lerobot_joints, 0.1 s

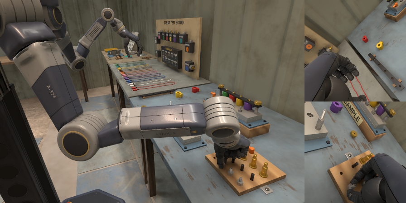R joints 41 29 -16 67 38 -75 -58, 520 -353 29, 0 0 -100, 87 50 0, 1, tips 15 34 124, 16 58 125, 6 44 72, -10 40 64, -21 39 58. L joints 70 46 -49 109 51 -96 -5, 439 346 251, 0 0 -100, -98 18 0, 39, tips 15 -20 124, 21 -75 125, 4 -74 125, -12 -75 122, -27 -77 109. Torso joints 636. Base. Camera 204 -688 425, 28 87 -41, 94 -33 -5
{"right_j1.pos": 40.5, "right_j2.pos": 28.8, "right_j3.pos": -16.1, "right_j4.pos": 66.9, "right_j5.pos": 38.4, "right_j6.pos": -74.8, "right_j7.pos": -58.4, "right_grip.pos": 1, "right_thumb_x.pos": 15.1, "right_thumb_y.pos": 34.4, "right_thumb_z.pos": 124.1, "right_index_x.pos": 16.3, "right_index_y.pos": 58.0, "right_index_z.pos": 125.3, "right_middle_x.pos": 6.3, "right_middle_y.pos": 43.5, "right_middle_z.pos": 72.2, "right_ring_x.pos": -9.9, "right_ring_y.pos": 39.9, "right_ring_z.pos": 63.7, "right_little_x.pos": -21.2, "right_little_y.pos": 38.7, "right_little_z.pos": 58.0, "left_j1.pos": 70.3, "left_j2.pos": 46.1, "left_j3.pos": -48.7, "left_j4.pos": 109.0, "left_j5.pos": 50.9, "left_j6.pos": -96.4, "left_j7.pos": -4.6, "left_grip.pos": 41, "left_thumb_x.pos": 14.6, "left_thumb_y.pos": -19.9, "left_thumb_z.pos": 124.4, "left_index_x.pos": 20.9, "left_index_y.pos": -74.5, "left_index_z.pos": 125.0, "left_middle_x.pos": 4.1, "left_middle_y.pos": -74.0, "left_middle_z.pos": 125.1, "left_ring_x.pos": -12.4, "left_ring_y.pos": -75.1, "left_ring_z.pos": 121.7, "left_little_x.pos": -27.3, "left_little_y.pos": -77.4, "left_little_z.pos": 109.4, "t1.pos": 636.1, "forward.pos": 0.0, "left.pos": 0.0, "turn_left.pos": 0.0}

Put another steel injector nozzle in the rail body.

{"right_j1.pos": 40.5, "right_j2.pos": 29.2, "right_j3.pos": -16.1, "right_j4.pos": 68.0, "right_j5.pos": 38.3, "right_j6.pos": -76.0, "right_j7.pos": -57.5, "right_grip.pos": 0, "right_thumb_x.pos": 17.1, "right_thumb_y.pos": 50.5, "right_thumb_z.pos": 119.1, "right_index_x.pos": 18.7, "right_index_y.pos": 43.0, "right_index_z.pos": 119.3, "right_middle_x.pos": 6.3, "right_middle_y.pos": 43.5, "right_middle_z.pos": 69.3, "right_ring_x.pos": -9.9, "right_ring_y.pos": 39.9, "right_ring_z.pos": 60.7, "right_little_x.pos": -20.2, "right_little_y.pos": 39.7, "right_little_z.pos": 55.0, "left_j1.pos": 70.3, "left_j2.pos": 46.1, "left_j3.pos": -48.7, "left_j4.pos": 109.0, "left_j5.pos": 50.9, "left_j6.pos": -96.4, "left_j7.pos": -4.6, "left_grip.pos": 41, "left_thumb_x.pos": 15.0, "left_thumb_y.pos": -20.2, "left_thumb_z.pos": 124.3, "left_index_x.pos": 20.9, "left_index_y.pos": -74.6, "left_index_z.pos": 125.0, "left_middle_x.pos": 4.1, "left_middle_y.pos": -74.2, "left_middle_z.pos": 125.1, "left_ring_x.pos": -12.4, "left_ring_y.pos": -75.0, "left_ring_z.pos": 121.6, "left_little_x.pos": -27.2, "left_little_y.pos": -77.8, "left_little_z.pos": 109.4, "t1.pos": 636.1, "forward.pos": 0.0, "left.pos": 0.1, "turn_left.pos": 0.0}
